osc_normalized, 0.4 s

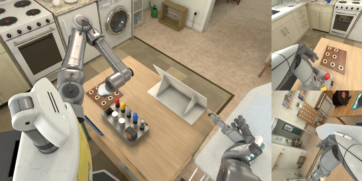R 616 -39 604, 5 99 -10, 89 -9 -44, 104, tips 9 -10 133, 25 112 135, 7 113 135, -11 113 131. L 265 440 262, 36 35 -86, 93 -24 29, 69, tips 12 -8 134, 25 -94 136, 7 -93 135, -11 -43 71. Camera 250 -283 1116, 15 63 -76, 98 -22 1

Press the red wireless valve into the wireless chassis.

done
